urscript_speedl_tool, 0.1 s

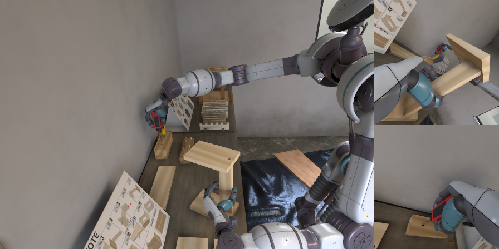R -235 660 1192, 0 100 1, -92 -1 38, 35, tips 9 28 151, 31 79 154, 8 88 155. L 89 719 722, 55 1 83, 83 1 -55, 48, tips 22 -24 153, 30 -93 155, 6 -93 155. Base. Camera 1704, -5 49 87, 100 9 0

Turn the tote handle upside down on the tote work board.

speedl(in_tool([-0.005, -0.007, 0.025, 0.00, 0.00, 0.00]), a=5) # right
rq_move(211) # right
set_thumb([0.000, 0.000, 0.000]) # right
set_index([0.000, 0.000, 0.000]) # right
set_middle([0.000, 0.000, 0.000]) # right
speedl(in_tool([0.000, 0.000, 0.000, 0.00, 0.00, 0.00]), a=5) # left
rq_move(184) # left
set_thumb([0.000, 0.000, 0.000]) # left
set_index([0.000, 0.000, 0.000]) # left
set_middle([0.000, 0.000, 0.000]) # left
set_base([0.000, 0.000, 0.00])
